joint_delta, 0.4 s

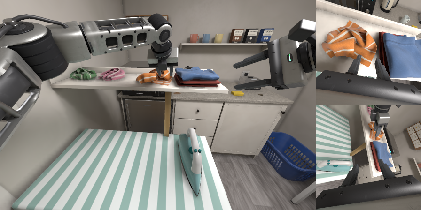R joints 97 55 -69 101 103 -55 -69, 530 -128 1291, 54 69 -49, 59 11 80, 58. L joints 118 20 -103 67 84 -69 -125, 656 121 1256, 66 1 -75, 9 -99 6, 41. Torso joints 483. Base. Head 14 29. Camera 128 22 1383, 85 22 -48, 25 -97 0

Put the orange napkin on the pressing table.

R446548515573566539590503 L488500496510487510514500 B500500500 E500500
